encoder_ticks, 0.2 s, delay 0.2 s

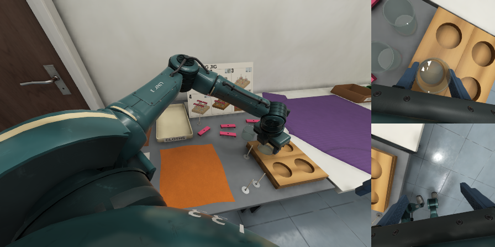R joints 80 41 -71 87 -99 102 -136, 521 -229 112, 0 0 -100, 0 -100 0, 110. L joints 99 23 -114 89 78 -52 52, 575 61 56, 41 -16 -90, -35 -94 0, 59. Torso joints 305. Base. Head 46 40. Camera 88 61 463, 53 55 -64, 72 -70 0
2954,2514,1241,3034,925,3205,495,110,3180,2312,753,3057,2938,1455,2638,59,305,0,0,2048,2569,2505

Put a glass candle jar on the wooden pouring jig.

2954,2514,1241,3034,925,3205,495,110,3179,2312,753,3057,2938,1455,2638,76,305,0,0,2048,2568,2505
